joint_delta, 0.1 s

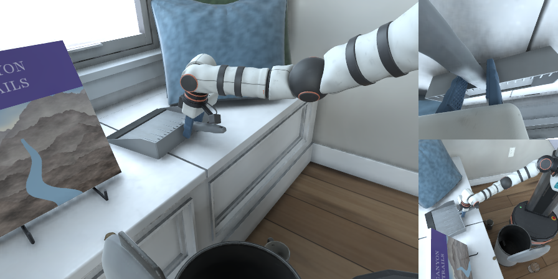R joints 30 48 51 36 -74 14, 426 -596 533, 23 -20 -95, 67 75 0, 40. Torso joints 463. Camera 471 133 925, -13 -86 -50, -98 17 -5

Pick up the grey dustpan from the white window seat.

R514494482490506492500
